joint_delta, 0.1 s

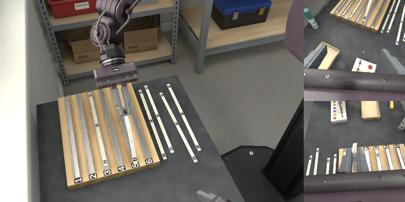R joints 84 56 -96 83 -42 37 -131, 582 -170 170, 13 77 -62, 98 -18 -1, 9. L joints 85 54 -98 87 -34 32 -126, 591 132 172, 19 -78 -60, -98 -20 -5, 110. Torso joints 738. Camera 740 304 743, -30 -61 -74, -89 46 -1

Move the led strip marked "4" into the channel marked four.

R510502476424483569441491 L500501500501500500500500
